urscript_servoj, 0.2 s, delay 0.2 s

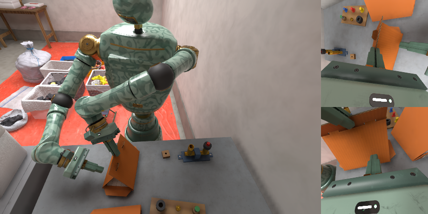R joints 47 25 -39 71 -104 86 -103, 533 -78 71, -2 88 -47, 100 3 1, 0. L joints 109 -15 -120 75 -128 111 48, 491 -15 146, 34 50 -80, 5 -86 -51, 2. Torso joints 346. Base. Camera 803 164 709, -74 -3 -67, -10 99 6
servoj([0.8132, 0.4434, -0.6857, 1.2347, -1.8195, 1.4946, -1.7905]) # right
rq_move(255) # right
servoj([1.9040, -0.2692, -2.0976, 1.3010, -2.2272, 1.9339, 0.8427]) # left
rq_move(250) # left
set_torso([0.346])
set_base([0.000, 0.000, 0.0000])

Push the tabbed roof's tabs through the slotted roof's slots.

servoj([0.8120, 0.5020, -0.6844, 1.3321, -1.8855, 1.4551, -1.6386]) # right
servoj([1.9596, -0.1877, -2.0792, 1.4731, -2.2725, 1.8324, 0.7953]) # left
rq_move(255) # left
set_base([0.000, 0.000, -0.0001])
